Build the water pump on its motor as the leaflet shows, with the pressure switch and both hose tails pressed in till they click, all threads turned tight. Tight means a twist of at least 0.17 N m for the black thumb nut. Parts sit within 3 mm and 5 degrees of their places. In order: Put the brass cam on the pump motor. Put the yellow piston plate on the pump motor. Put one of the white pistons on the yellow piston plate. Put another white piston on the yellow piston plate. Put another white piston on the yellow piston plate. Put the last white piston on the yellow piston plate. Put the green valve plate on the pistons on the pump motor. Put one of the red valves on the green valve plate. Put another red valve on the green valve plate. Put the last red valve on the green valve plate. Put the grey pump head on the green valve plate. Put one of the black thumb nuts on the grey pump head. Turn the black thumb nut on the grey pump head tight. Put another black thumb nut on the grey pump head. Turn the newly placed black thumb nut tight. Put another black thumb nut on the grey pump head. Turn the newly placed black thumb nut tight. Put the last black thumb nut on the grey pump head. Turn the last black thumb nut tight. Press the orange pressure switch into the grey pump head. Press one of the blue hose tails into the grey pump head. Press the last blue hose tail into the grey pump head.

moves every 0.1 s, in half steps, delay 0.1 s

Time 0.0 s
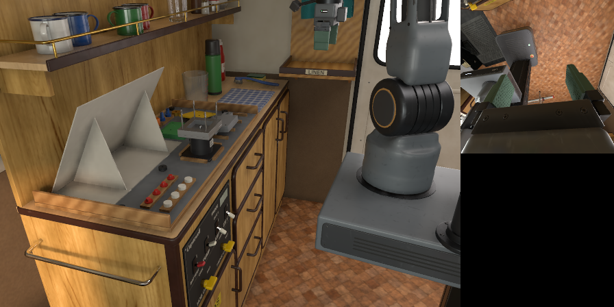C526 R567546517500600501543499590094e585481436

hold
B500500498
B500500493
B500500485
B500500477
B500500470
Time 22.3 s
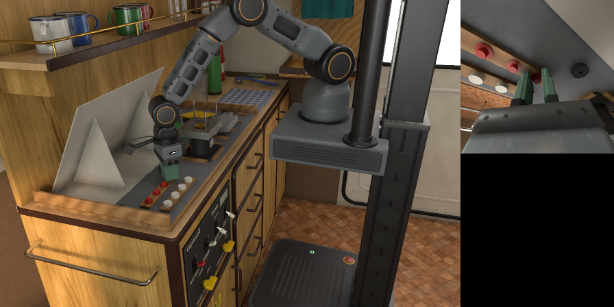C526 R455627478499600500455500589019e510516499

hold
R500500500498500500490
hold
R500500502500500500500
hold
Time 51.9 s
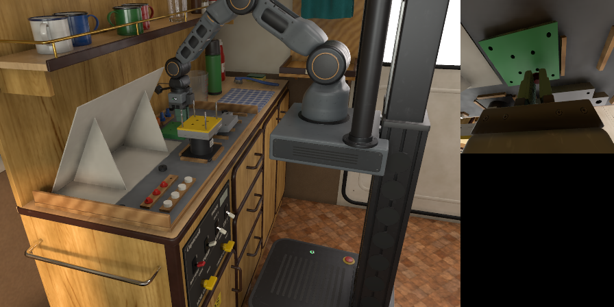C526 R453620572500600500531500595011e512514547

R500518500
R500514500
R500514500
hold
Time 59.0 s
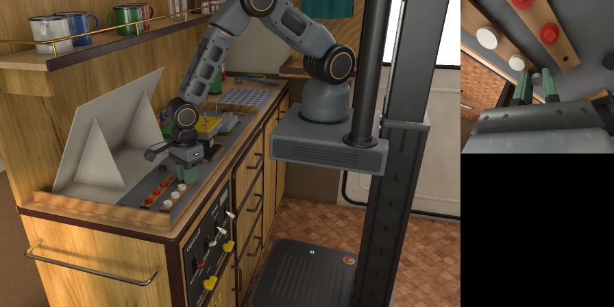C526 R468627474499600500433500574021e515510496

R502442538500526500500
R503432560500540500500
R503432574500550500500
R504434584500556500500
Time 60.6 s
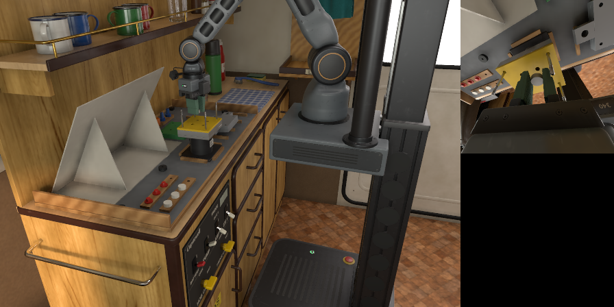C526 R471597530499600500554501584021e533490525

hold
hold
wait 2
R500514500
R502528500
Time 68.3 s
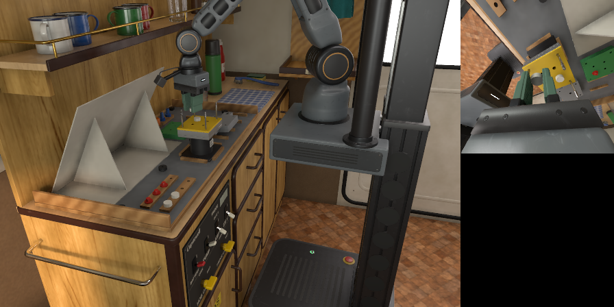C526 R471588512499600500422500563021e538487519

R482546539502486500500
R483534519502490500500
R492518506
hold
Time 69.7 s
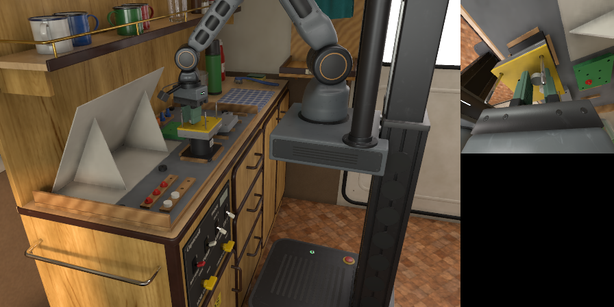C526 R468602522500600500416500555021e529492522

R500512500
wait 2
R500502500500500500510
R500502500500500500508
hold
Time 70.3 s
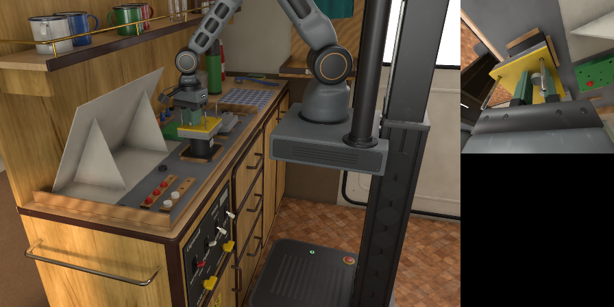C526 R468603521499600500416500555021e528493522

hold
hold
hold
hold
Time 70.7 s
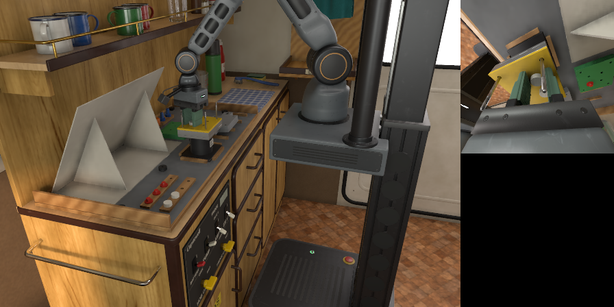C526 R468604521499600500416500555029e528493522

R500500500
R500498500
R500486500
R502468500
R510446494500502500500
R519432485500506500500
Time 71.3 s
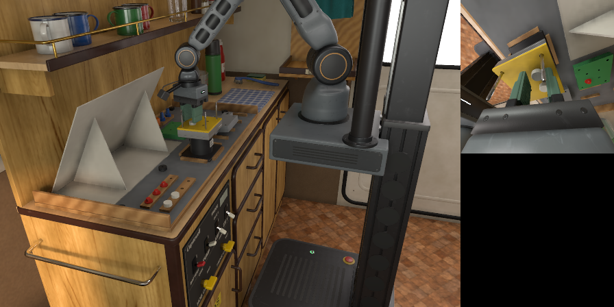C526 R469599521499600500416500555029e530492522

R528430465500510500500
R533442444500514500500
R523478425500514498500
R510514413500514498500
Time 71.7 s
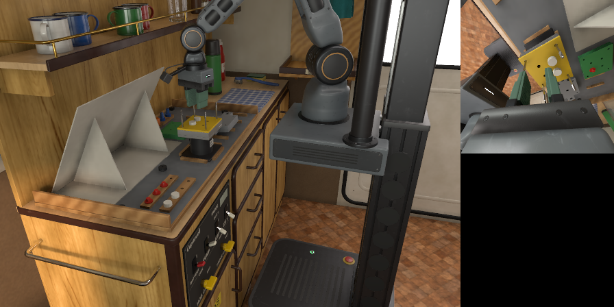C526 R475586512499600500421499561029e542486520

R496538410500512500500
R488546412498508500500
R482552415498506500500
R478556417500506500500
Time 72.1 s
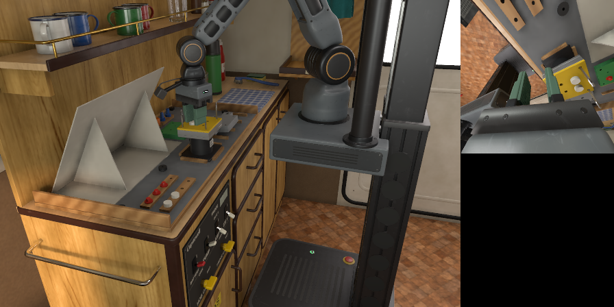C526 R473594493500600500426500567029e537489513

R476556419500506500500
R476556421498506500500
R474558419498506502500
R474558419498506502500
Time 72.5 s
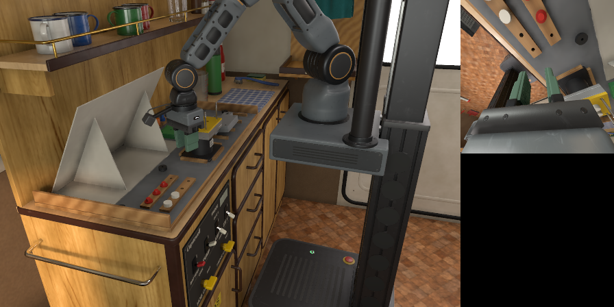C526 R468605476500600500429500571029e526497503

R476556419500506500500
R476554423500504500500
R481546437498504500500
R486536453
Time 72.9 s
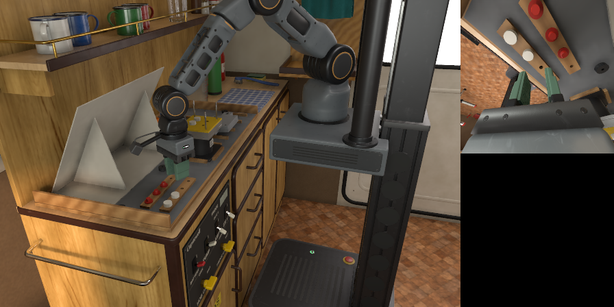C526 R463617459500600500432500573029e519510492

R491518474498502502500
R496506492
hold
hold
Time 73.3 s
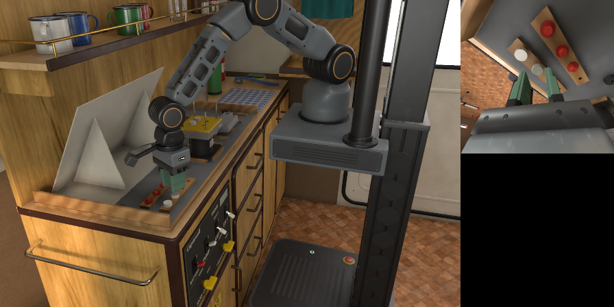C526 R462621454499600500433500574029e516515488

hold
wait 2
R500518500
R500536500
R500536500
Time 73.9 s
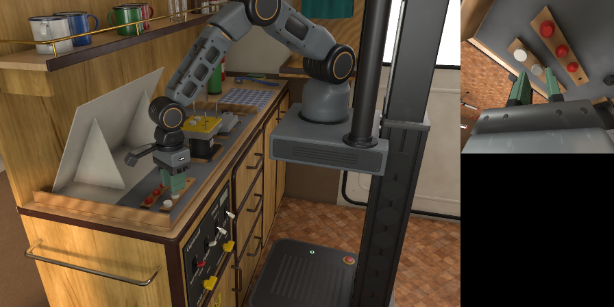C526 R462622454499600499433500574029e516516487

R500526500
R500512500
hold
R500500500
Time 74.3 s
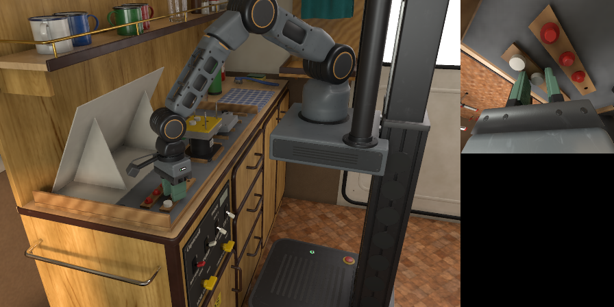C526 R462628454499600499433500574029e514519486

hold
R500500500500500500489
hold
hold
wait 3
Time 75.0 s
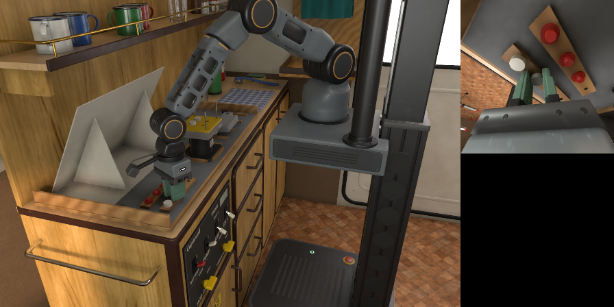C526 R462628454499600499433500574021e514519486

hold
R500500500500500500496
R500498500
R500488500
R500474506500502500500
R505458528500510500500
R509446556500518500500
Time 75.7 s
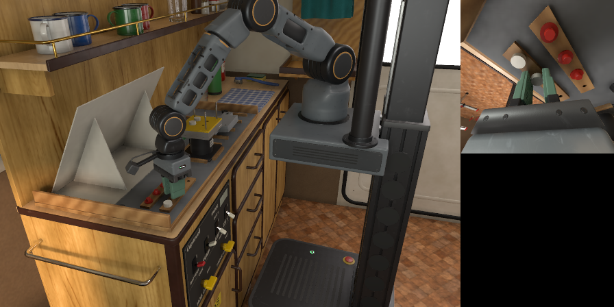C526 R462625454499600499433500575021e515518487

R512442580500526500500
R512444592500532498500
R514448597502534498500
R514448597502534500500
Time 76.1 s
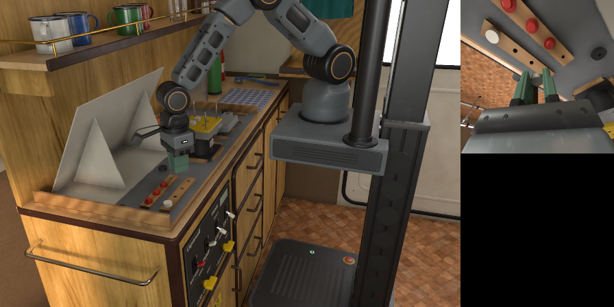C526 R464613470499600499448500585021e520505497

R514448597502534500500
R515448599500534498500
R515448599500534498500
R514448597502534500500
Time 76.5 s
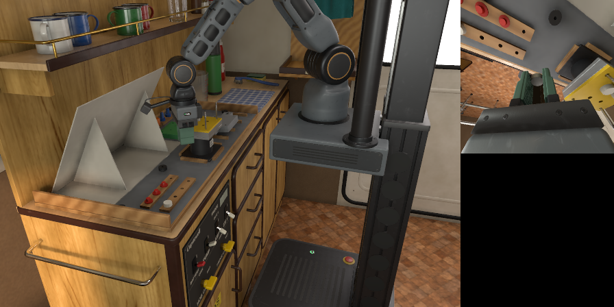C526 R467602491499600499471500596021e527495509

R514448597502534500500
R516452597500532500500
R526480595500526500500
R538510586502520500500
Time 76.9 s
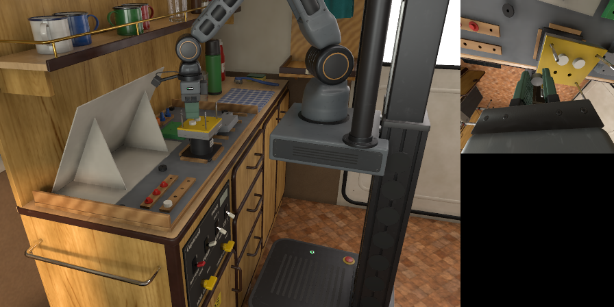C526 R471592511499600499495501600021e537488519

R539530568502512498500
R532534549
R519524525
hold
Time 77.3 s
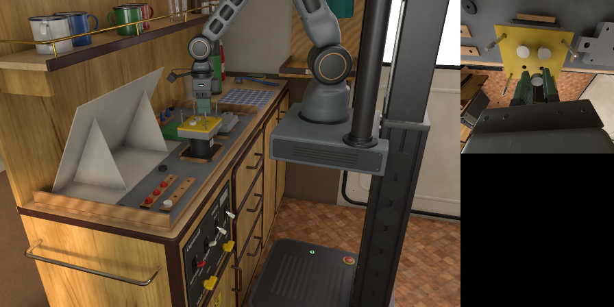C526 R479596526499600500505500600021e539487524

hold
hold
hold
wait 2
R500514502500502502500
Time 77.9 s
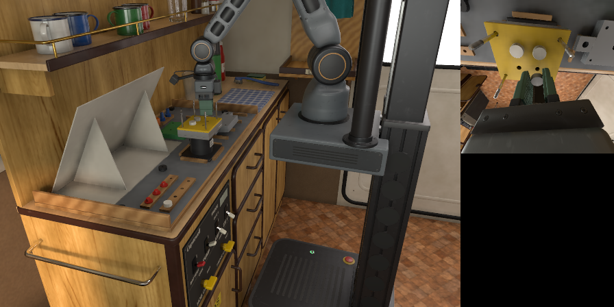C526 R480597527500600500505500600021e539487524

R498528502
R500528500
R500518500
R500514500
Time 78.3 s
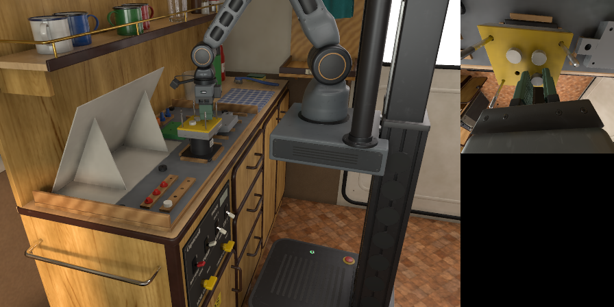C526 R479601527499600500506500600021e536488524

R500512500
R500508500
hold
hold
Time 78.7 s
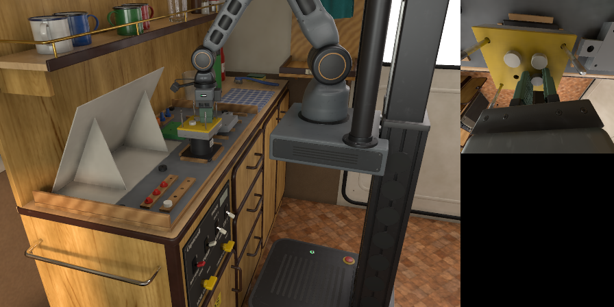C526 R479604527499600500506500600021e535489524

R500502500500500500510
R500502500500500500508
hold
hold
hold
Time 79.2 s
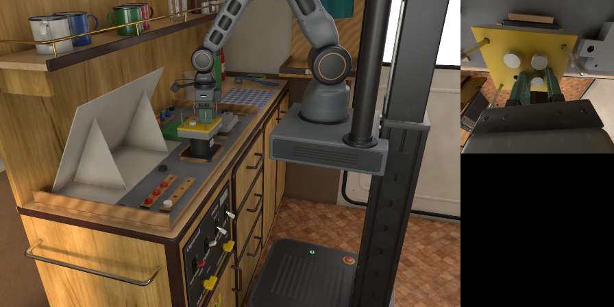C526 R479604527499600500506500600029e534489524

hold
R500492500
R500478500
R494460490500496500500
R479442471500492500500
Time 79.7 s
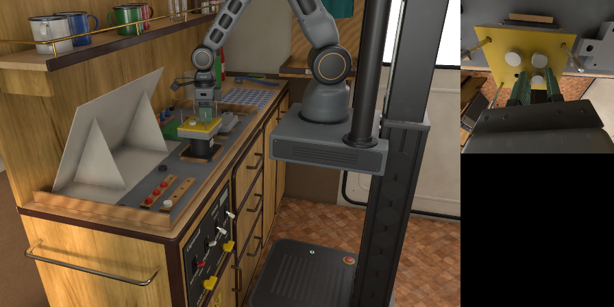C526 R479602527499600500506500600029e536489524

R464434450500488500500
R455436434500484500500
R456460422500480500500
R468500411500476500500
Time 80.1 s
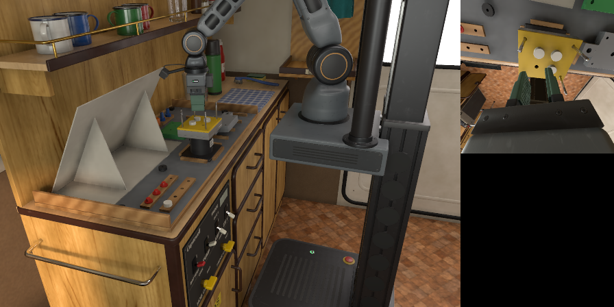C526 R473589518499600500497500600029e540487521

R480532405500474498500
R486546403498472500500
R488552404498472500500
R490554404500472500500
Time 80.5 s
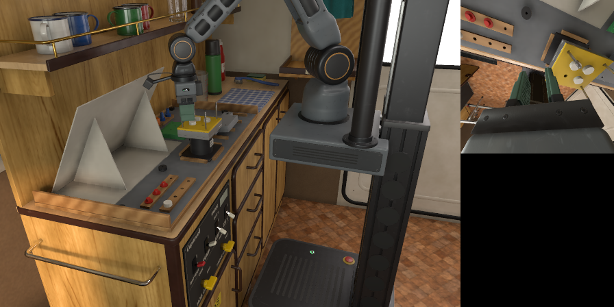C526 R467592498499600500478500598029e533491513

R490554404500472500500
R490552404498472500500
R490552404498474500500
R488554404498474500500
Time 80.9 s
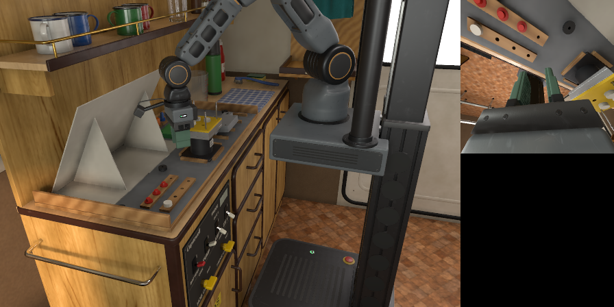C526 R464603477500600500459500591029e524499502

R488554404500472502500
R490554404500472502500
R490548414498476500500
R491540430498480500500
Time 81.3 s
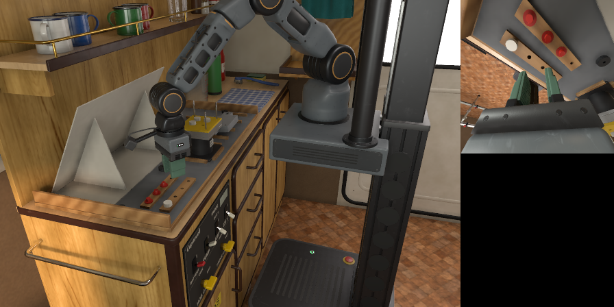C526 R462615456499600500441499581029e518511490

R494526454498486500500
hold
R500502496
R500500502
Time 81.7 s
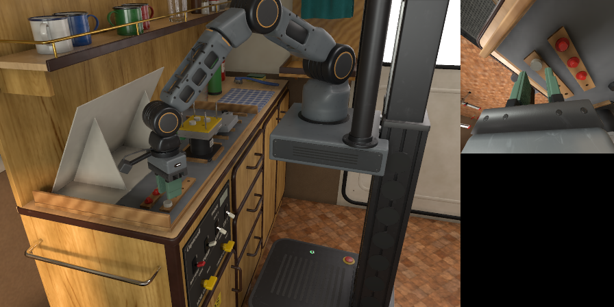C526 R461620446500600500433500574029e516519484

hold
hold
hold
hold
R500518500
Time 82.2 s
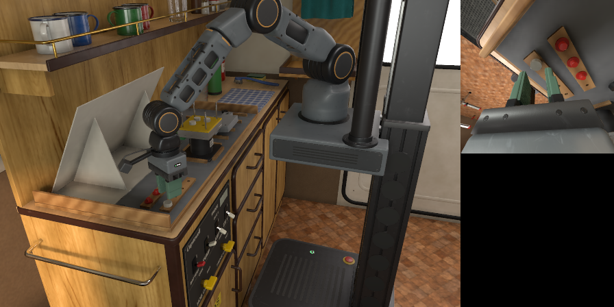C526 R461621446500600499433500574029e516519484

R500534500
R500536500
R500526500
R500514500
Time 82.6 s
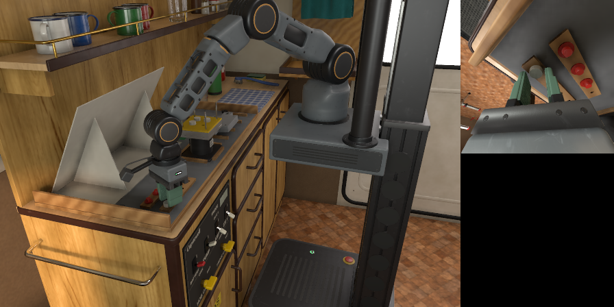C526 R461627446500600499433500574029e514522483

hold
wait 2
R500500502500500500489
hold
hold
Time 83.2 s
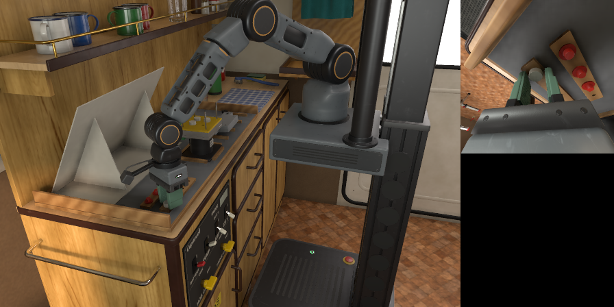C526 R460628446500600499433500574029e514523483

R500498500
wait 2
R500500500500500500496
hold
R500494500
